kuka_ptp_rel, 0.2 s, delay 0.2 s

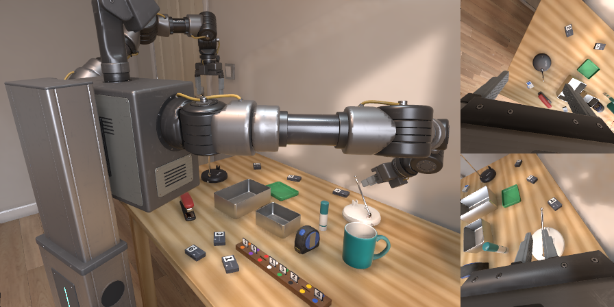R joints 94 70 -110 70 -45 48 46, 559 -503 138, 32 68 -66, 88 -47 -6, 20. L joints 131 5 -132 64 -77 52 140, 609 172 369, 0 0 -100, 0 -100 0, 110. Torso joints 693. Base. Camera -417 -678 566, 76 56 -34, 58 -81 -3

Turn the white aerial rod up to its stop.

R: PTP_REL {A1 1.77, A2 -7.57, A3 -4.14, A4 -4.14, A5 -5.98, A6 -2.18, A7 0.67}
L: PTP_REL {A1 -0.03, A2 -0.02, A3 -0.07, A4 -0.08, A5 0.01, A6 0.05, A7 -0.07}
